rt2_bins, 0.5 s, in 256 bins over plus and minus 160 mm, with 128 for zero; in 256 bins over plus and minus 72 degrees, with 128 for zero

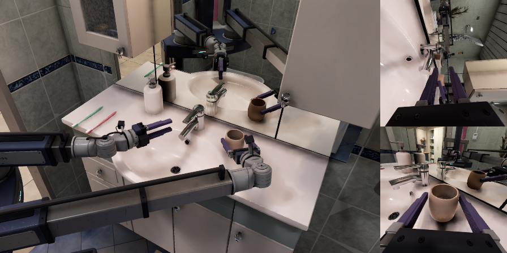R 921 64 61, 6 97 -24, 100 -6 0, 80. L 689 155 106, 95 31 -5, 5 2 100, 27. Camera 537 -703 804, 21 75 -63, 97 -26 1

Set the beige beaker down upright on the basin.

0 125 76 155 143 127 128 0 128 128 128 128 128 128 169
